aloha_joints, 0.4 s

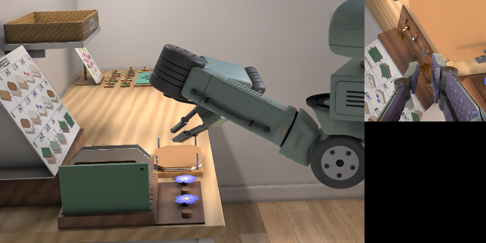R joints -13 115 97 117 121 91 -1, 725 -291 114, 80 8 -59, -58 31 -75, 18. Torso joints 591. Base. Camera -13 1129 587, 44 -86 -27, -89 -45 -3
[-0.224, 2.012, 1.696, 2.042, 2.111, 1.595, -0.020, 0.15, 0.591, 0.000, 0.000, 0.000]

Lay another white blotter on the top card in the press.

[-0.549, 1.890, 1.388, 1.927, 1.770, 1.512, 0.762, 0.15, 0.592, 0.000, 0.000, 0.000]
